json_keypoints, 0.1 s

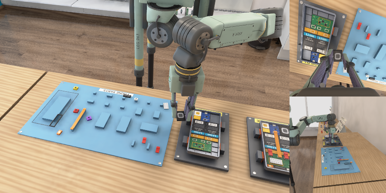R 587 130 929, 0 -1 -100, 27 -96 1, 26. Camera 1108 159 1433, -73 -20 -66, -26 97 0
{"arm": {"points": [586.9, 130.7, 1049.2, 580.8, 151.7, 929.1, 593.4, 107.9, 929.4]}}

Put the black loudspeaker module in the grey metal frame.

{"arm": {"points": [566.4, 186.8, 1049.2, 564.2, 207.8, 929.1, 568.7, 164.1, 929.4]}}
